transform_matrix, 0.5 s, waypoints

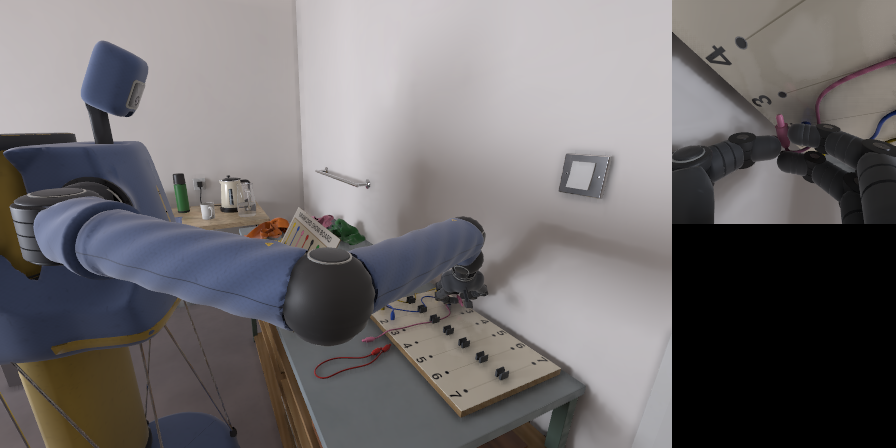R 1010 -75 58, 31 57 -76, -93 34 -13, 0, tips 0 -14 159, 15 13 160, -15 4 159. Base. Camera 519 -889 566, 13 95 -29, 99 -14 -1
matrix: -0.180 -0.933 0.311 1.010 -0.748 0.336 0.572 -0.075 -0.638 -0.130 -0.759 0.058; gripper: 0.000; thumb: 0.000 -0.014 0.159; index: 0.015 0.013 0.160; middle: -0.015 0.004 0.159
base: 0.000 0.000 0.000

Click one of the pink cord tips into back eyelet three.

matrix: -0.197 -0.923 0.329 1.012 -0.719 0.364 0.591 -0.077 -0.666 -0.120 -0.736 0.056; thumb: 0.000 -0.014 0.158; index: 0.015 0.012 0.159; middle: -0.015 0.005 0.160
base: 0.000 0.001 -0.001
